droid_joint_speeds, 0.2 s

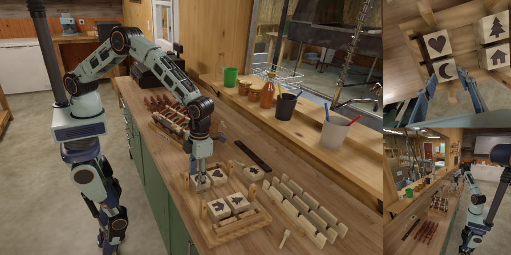R joints 53 51 -7 73 6 57 -61, 361 -512 65, -1 0 -100, 0 -100 0, 57. Torso joints 442. Base. Camera 64 -1110 650, 36 80 -49, 92 -40 2

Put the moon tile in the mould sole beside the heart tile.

[0.01, -0.01, 0.00, 0.03, 0.00, -0.03, -0.01, 0.65, 0.000, 0.000, 0.000, 0.00]
